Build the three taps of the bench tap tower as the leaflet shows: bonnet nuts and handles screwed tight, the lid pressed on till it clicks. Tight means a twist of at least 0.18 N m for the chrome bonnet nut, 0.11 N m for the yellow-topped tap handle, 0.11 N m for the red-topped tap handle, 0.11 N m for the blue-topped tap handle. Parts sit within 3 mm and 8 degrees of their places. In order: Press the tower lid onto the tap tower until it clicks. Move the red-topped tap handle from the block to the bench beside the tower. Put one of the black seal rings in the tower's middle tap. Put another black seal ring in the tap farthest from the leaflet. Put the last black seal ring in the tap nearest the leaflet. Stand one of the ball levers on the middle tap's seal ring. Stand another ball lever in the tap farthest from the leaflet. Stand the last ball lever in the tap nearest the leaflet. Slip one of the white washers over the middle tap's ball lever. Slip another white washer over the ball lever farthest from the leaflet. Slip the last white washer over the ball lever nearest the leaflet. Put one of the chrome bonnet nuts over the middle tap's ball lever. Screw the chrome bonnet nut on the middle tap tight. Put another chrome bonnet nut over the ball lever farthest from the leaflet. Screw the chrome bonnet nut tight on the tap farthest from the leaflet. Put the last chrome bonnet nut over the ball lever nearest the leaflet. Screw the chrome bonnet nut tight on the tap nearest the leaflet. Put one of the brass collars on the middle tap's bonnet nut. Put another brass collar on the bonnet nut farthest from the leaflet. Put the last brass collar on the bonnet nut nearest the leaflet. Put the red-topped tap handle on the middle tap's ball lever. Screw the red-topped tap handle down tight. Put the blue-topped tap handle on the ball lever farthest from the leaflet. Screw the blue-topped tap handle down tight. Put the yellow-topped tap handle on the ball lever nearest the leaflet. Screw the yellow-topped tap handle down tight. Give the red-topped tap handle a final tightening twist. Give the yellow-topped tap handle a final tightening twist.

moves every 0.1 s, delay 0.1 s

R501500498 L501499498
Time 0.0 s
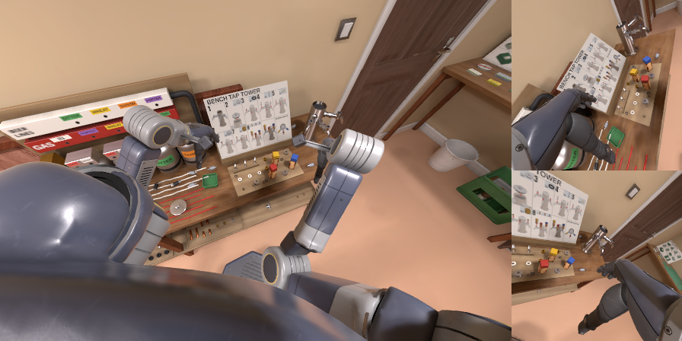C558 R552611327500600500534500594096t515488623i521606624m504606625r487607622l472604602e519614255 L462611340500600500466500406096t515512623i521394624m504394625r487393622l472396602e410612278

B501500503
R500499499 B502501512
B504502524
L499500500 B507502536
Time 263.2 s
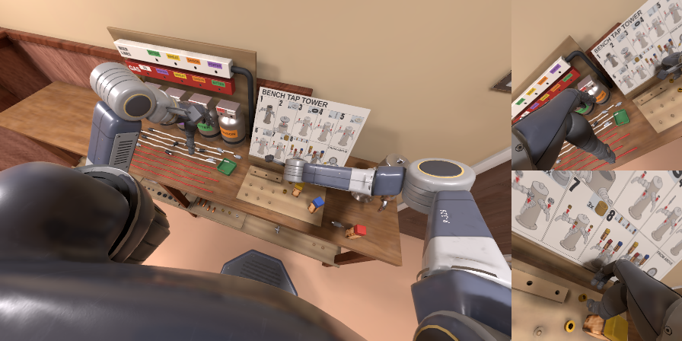C558 R543663346500600500550500587027t515526625i524567626m506568625r490541566l479539559e591576288 L461592340500600500466500406096t515512623i521394624m504394625r487393622l472396602e403597295

hold
hold
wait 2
R500500499
R500505499
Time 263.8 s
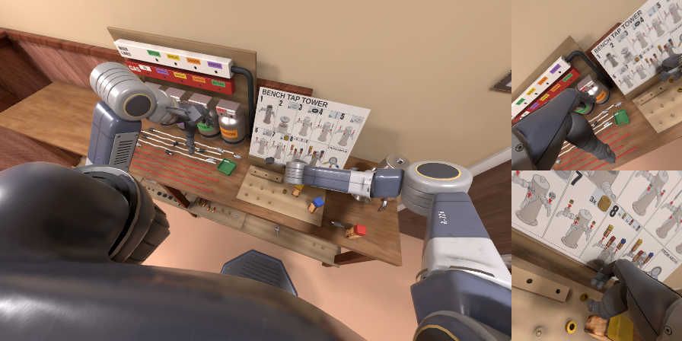C558 R543663346500600500549500587027t515526625i524567626m506568625r490541566l479539559e591577288 L461592340500600500466500406096t515512623i521394624m504394625r487393622l472396602e403597295

R500513498
R500517498
R500516498
R501513498
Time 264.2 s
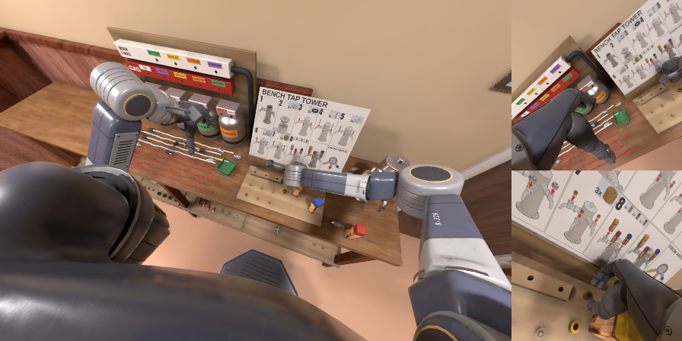C558 R543669346500600500549500587027t515526625i524567626m506568625r490541566l479539559e589581287 L461592340500600500466500406096t515512623i521394624m504394625r487393622l472396602e403597295

R501510498e495502502
R501509499499500500500e495502502
Rm501502500
hold
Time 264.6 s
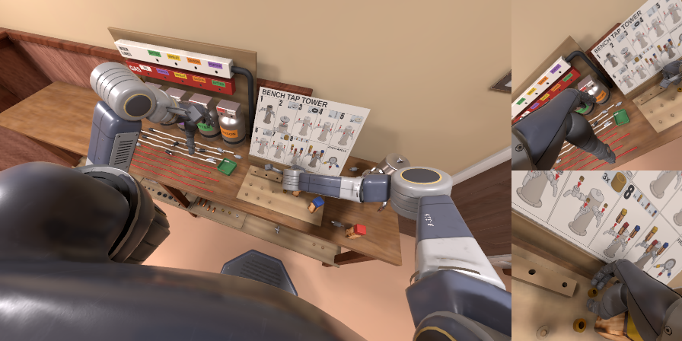C558 R543673346500600500550500587026t515526625i524567626m506566625r490541566l479539559e588582288 L462592340500600500466500406096t515512623i521394624m504394625r487393622l472396602e404597295

Rm501504500
hold
Rt500506500i500493500m500496501
hold
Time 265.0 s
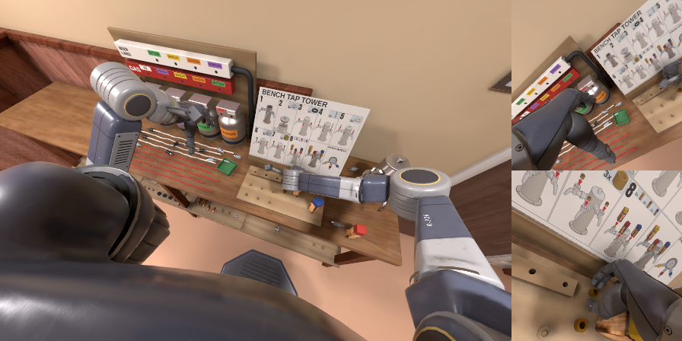C558 R543673346500600500550500587024t515527625i524566626m506565625r490541566l479539559e588582288 L462592340500600500466500406096t515512623i521394624m504394625r487393622l472396602e403597295

Ri500493499m500495500
Rt500505500i500493500m500494500
Rt500505500i500494500m500494500
Rt500501500i500499500m500494500
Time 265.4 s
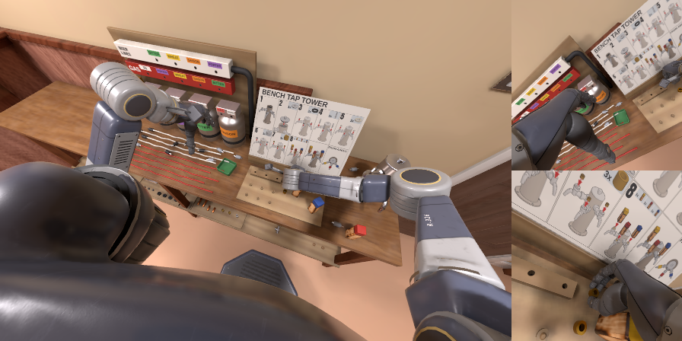C558 R543673346500600500550500587011t515532625i524558626m506559626r490541566l479539559e588582288 L461592340500600500466500406096t515512623i521394624m504394625r487393622l472396602e403597295

Rt500504498i499498498m500498498
Rt501510497i499496498m500498498r500500498l500500499
Rr500500497l500500497
Rm500497499
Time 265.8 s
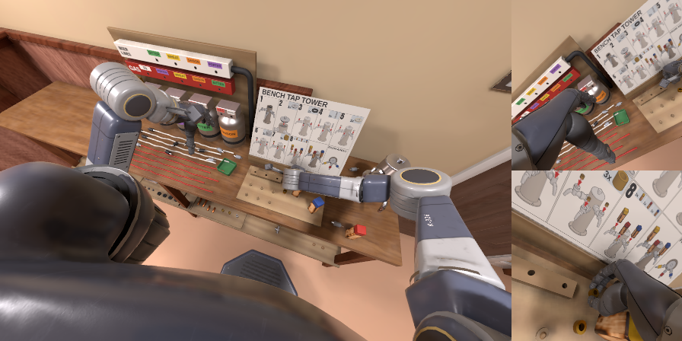C558 R543673346500600500550500587010t515533624i524558626m506558625r490541564l479539558e588582288 L461592340500600500466500406096t515512623i521394624m504394625r487393622l472396602e403597295

R501495499i499495498m500496498r500500497l501501498
R501488499t500508498r500500497l501501498
R501476499l501501498
R502461498t500509497r500500497l500500498e511478502
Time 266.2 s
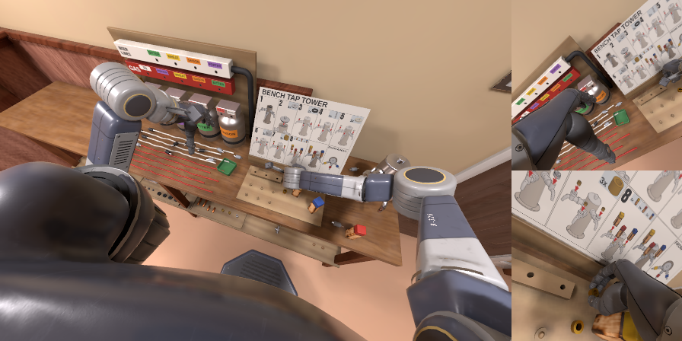C558 R543668346500600500550500587010t515533625i524557625m507558625r490541561l479540555e590580287 L461592340500600500466500406096t515512623i521394624m504394625r487393622l472396602e403597295

R506448497l500500498e517469500
R509440496t501510497i499495499r500501497l500500498e520465497
R515438493t501511497i499494499m499495498l500501498e525463491
R522438491i499494498r500501498e528462485
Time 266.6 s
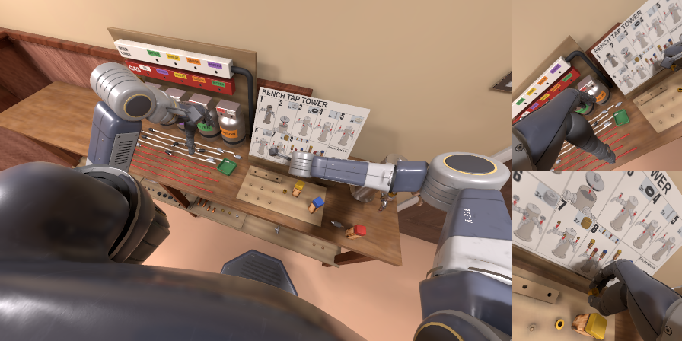C558 R547643345500600500550500587009t515534624i524558626m506558625r490541558l478541552e599565286 L461592340500600500466500406096t515512623i521394624m504394625r487393622l472396602e403598295

R529441489r500501498l500501499e530463479
R536446487e530465472
R543453485e533469463
R549459482e534473454
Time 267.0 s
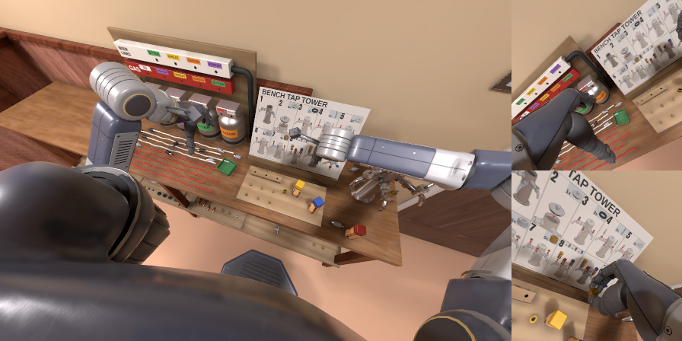C558 R562619339500600500550500587008t515534624i524557625m506558625r490542556l478542551e613549273 L461592340500600500466500406096t515512623i521394624m504394625r487393622l472396602e403598295

R553466481500501500500e531477449
R557473480e526481445
R559480479e523492442
R560486478e520509441
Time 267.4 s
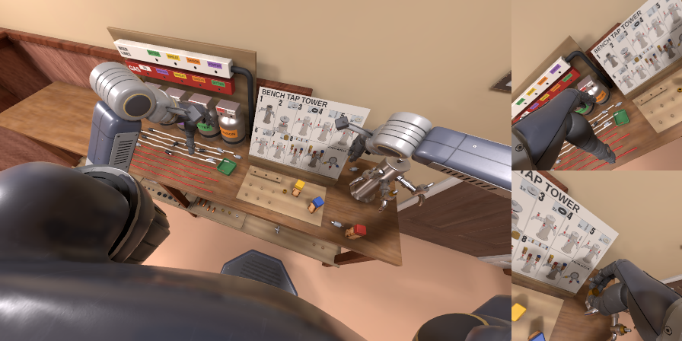C558 R587607331500600500550500586008t515534624i524557625m506558625r490542556l478542551e625541249 L461592340500600500466500406096t515512623i521394624m504394625r487393622l472396602e403597295

R561490478
R562495478
R562498478e503505451
R562501478e499503459
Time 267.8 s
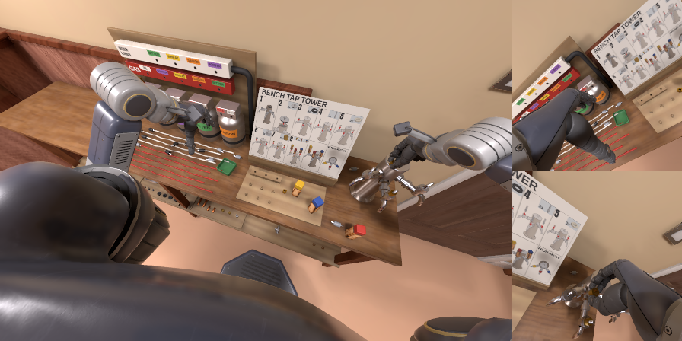C558 R614604321500600500550500586008t515534624i524557625m506558625r490542556l478542551e629545224 L461592340500600500466500406096t515512623i521394624m504394625r487393622l472396602e403597295

R558503479e498506464
R552504481e497507475
R541503485
R527501490
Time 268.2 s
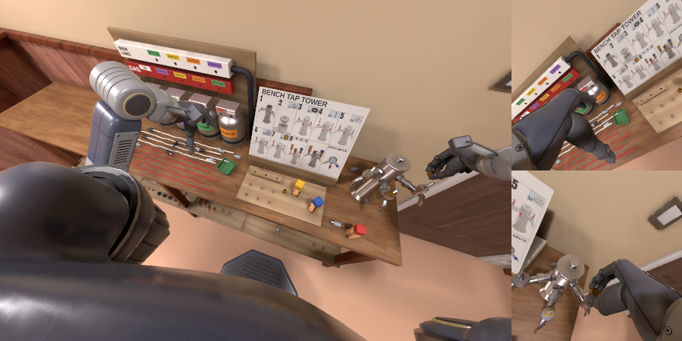C558 R636605314499600500550500587008t515534624i524557625m506558625r490542556l478542551e627547212 L461591340500600500466500406096t515512623i521394624m504394625r487393622l472396602e403597296

R514500494
hold
hold
hold
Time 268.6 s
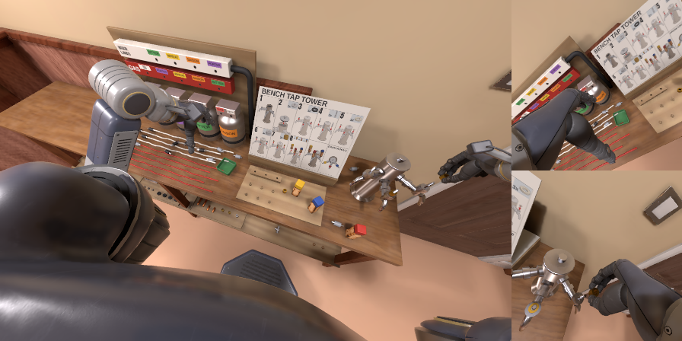C558 R640605312500600500550500587008t515534624i524557625m506558625r490542556l478542551e627549210 L461591340500600500466500406096t515512623i521394624m504394625r487393622l472396602e403597296

hold
R498505499501500499500
R497510499
R497510499501500499500
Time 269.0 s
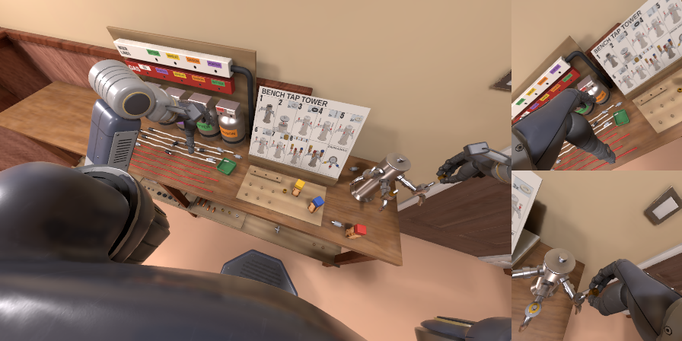C558 R640608312501600501550499587008t515534624i524557625m506558625r490542556l478542551e627550210 L461591340500600500466500406096t515512623i521394624m504394625r487393622l472396602e403597296

R497508499
R498508498501500500500
R499509499e501504500
R499510499e501503502 Le501500498
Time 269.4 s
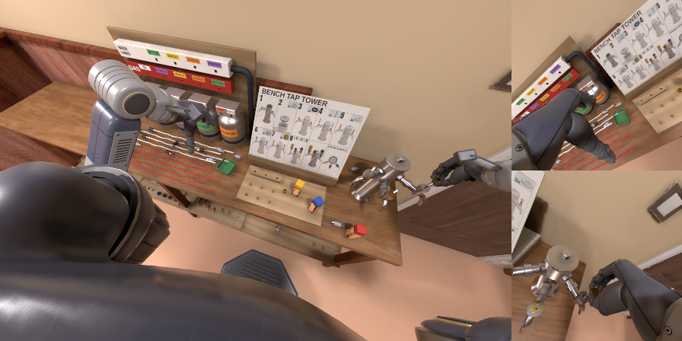C558 R639613312501600502550498586008t515534624i524557625m506558625r490542556l478542551e627554209 L461592340500600500466500406096t515512623i521394624m504394625r487393622l472396602e403598295

R499510499e501505502
R499510499e500506502
R499507500
R499507499
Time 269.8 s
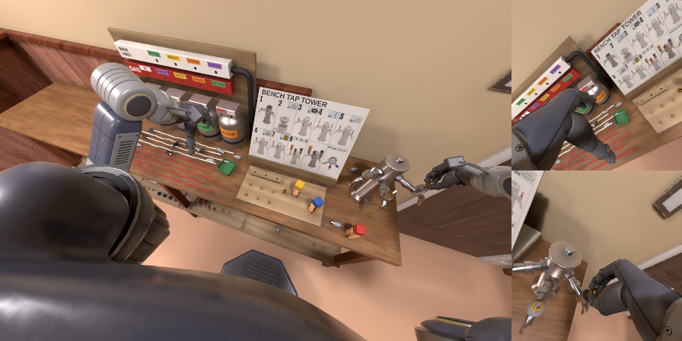C558 R639617312501600502550498587008t515534624i524557625m506558625r490542556l478542551e627555210 L461592340500600500466500406096t515512623i521394624m504394625r487393622l472396602e403598295

R500506499
R500505499
R499504499
hold
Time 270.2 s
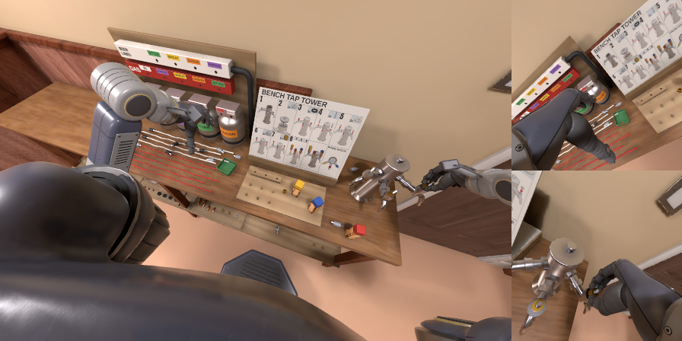C558 R639620312501600502550498587008t515534624i524557625m506558625r490542556l478542551e627557210 L461592340500600500466500406096t515512623i521394624m504394625r487393622l472396602e403598295

hold
hold
Rt500505499i499497499m500497499
Rt500499500i500499500m500499500
Rt500499500i500502500m500502500
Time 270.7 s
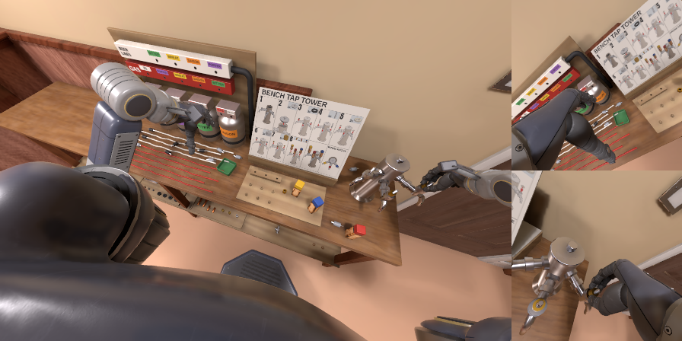C558 R639620312501600502550498587009t515533624i524557625m506558625r490542556l478542551e627557210 L461592340500600500466500406096t515512623i521394624m504394625r487393622l472396602e403598295

Rt500498500i500503500m500503500
Rt500497500i500504500m500504500
Rt500493500i500509500m500508500r500499502l500499501
Ri500509500r500498506l500500503
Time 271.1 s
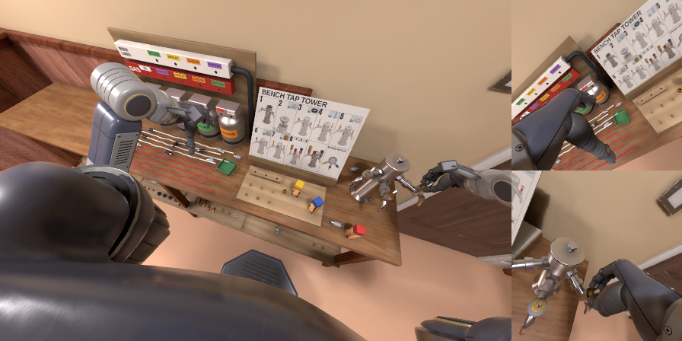C558 R639620312501600502550498587016t515530625i524561625m506562625r490542556l478542551e627557210 L461592340500600500466500406096t515512623i521394624m504394625r487393622l472396602e403598295

Rm500505500r500499505l500499504
Ri499502500
Rr500500502l501498504
Rr500500502
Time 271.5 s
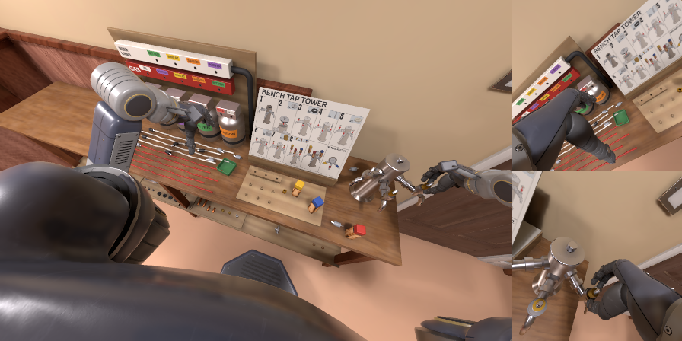C558 R639620312501600502550498587028t515525625i524569625m506568625r490541561l478541555e627557210 L461592340500600500466500406096t515512623i521394624m504394625r487393622l472396602e403598295

Rr500500502l501499503
Rr500500502
Rr500500502l500500502
Rr500500502l500500501
R500495499t500501500i500499500
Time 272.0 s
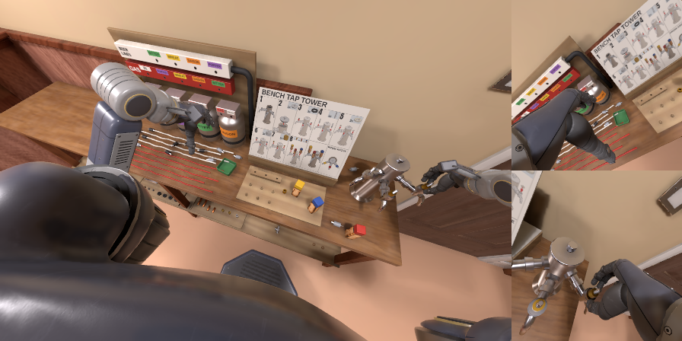C558 R639620312501600502550498587029t515525625i523568625m506568625r490540565l479539559e627557210 L461592340500600500466500406096t515512623i521394624m504394625r487393622l472396602e403598295

R500489499498500501500
R498482497
R495476494499499500500
R486476489500497500500e497485491
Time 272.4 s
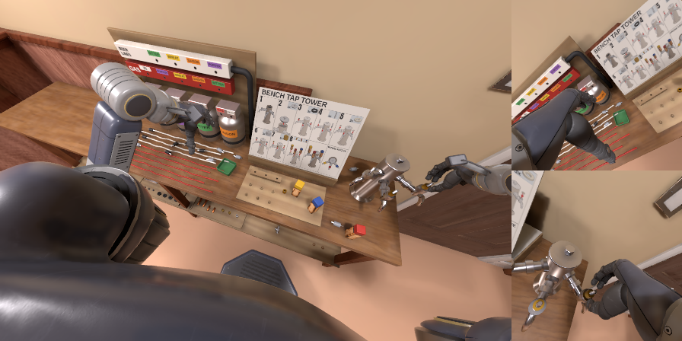C558 R638613311500600500550500587027t515526625i523568625m506568625r490541566l479539559e627553209 L461592340500600500466500406096t515512623i521394624m504394625r487393622l472396602e403598295

R471480486500495500500e496485487
R457487487500492500500e496489489
R445494492500489500500e498493498
R438501498500487501500e502500505
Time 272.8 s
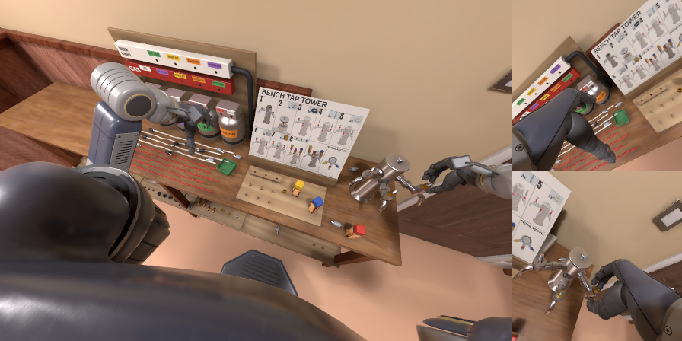C558 R621607307501600500539499592027t515526625i523567625m506568625r490541566l479539559e626547205 L461592340500600500466500406096t515512623i521394624m504394625r487393622l472396602e403597296

R437506503500485501500e504503517
R438510505499484500500e507506523
R439513507500483500500e507510530
R441516509500482501500e506512536
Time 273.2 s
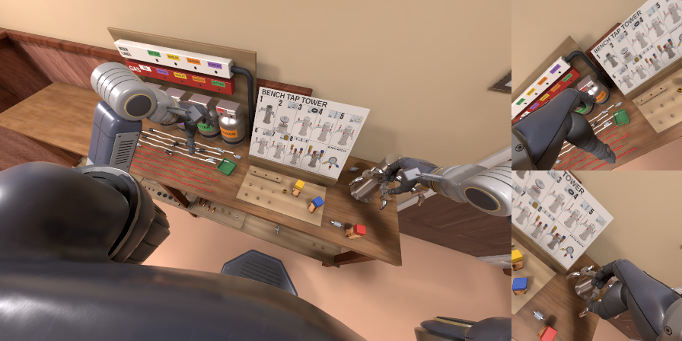C558 R594611309500600500516500599027t515526625i523567625m506568625r490541566l479539559e628550214 L461592340500600500466500406096t515512623i521394624m504394625r487393622l472396602e403598295

R442519510500482501500e505516541
R443521511500482500500e502519545
R444523512500482500500e497521550
R446527514500482500500e493522551
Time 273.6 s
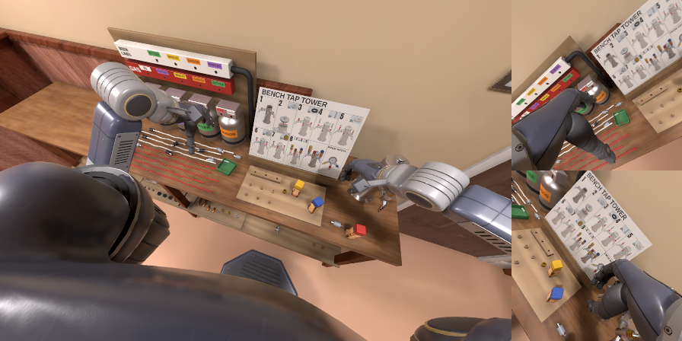C558 R569621314500600500488500599027t515526625i523567625m506568625r490541566l479539559e629558235 L461592340500600500466500406096t515512623i521394624m504394625r487393622l472396602e403597295

R448530515501482500500e488525549
R451533516501483500500e484527546
R455536517500484501500e480526543
R460541519500485501500e477525539
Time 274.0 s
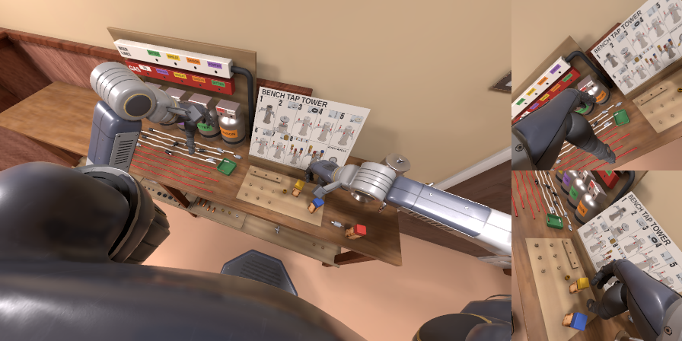C558 R547635322500600499462501593027t515526625i523567625m506568625r490541566l479539559e622569256 L461592340500600500466500406096t515512623i521394624m504394625r487393622l472396602e403597295

R466546521501486500500e475524535
R475548520501488500500e476520529
R486546518501491500500
R495537515501494501500
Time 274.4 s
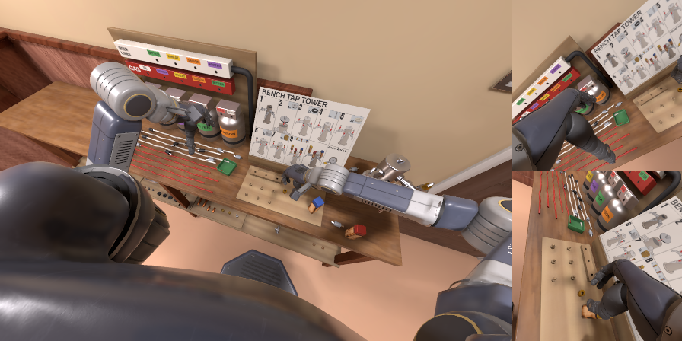C558 R535656331500600499446501584027t515526625i523567625m506568625r490541566l479539559e612578269 L461592340500600500466500406096t515512623i521394624m504394625r487393622l472396602e404597295

R500525510501496501500
R502513505
R502504501
hold
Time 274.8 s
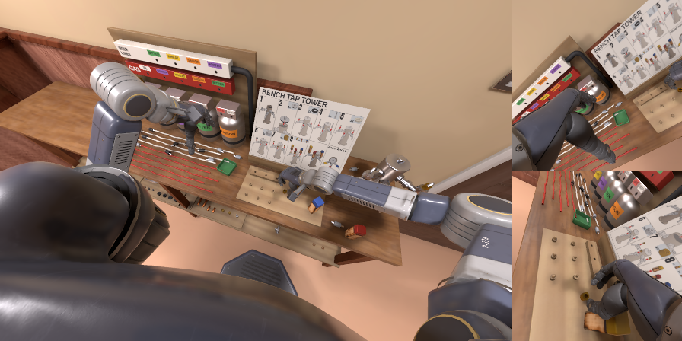C558 R535664334500600500442500582027t515526625i523567625m506568625r490541566l479539559e609581271 L461592340500600500466500406096t515512623i521394624m504394625r487393622l472396602e403598295

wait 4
R501500499
hold
hold
hold
